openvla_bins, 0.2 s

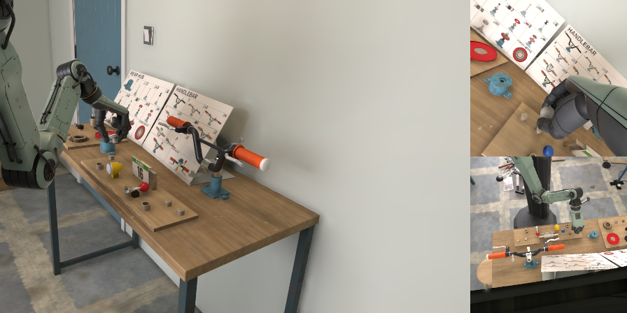R -430 -68 1235, -5 94 34, 72 -20 66, 19, tips 26 35 148, 31 76 151, 8 70 148, -13 52 67. Base. Camera 498, 11 -94 -33

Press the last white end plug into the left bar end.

108 140 124 156 124 155 9 128 128 128 128 128 128 128 128 128 128 128 128 128 128 128
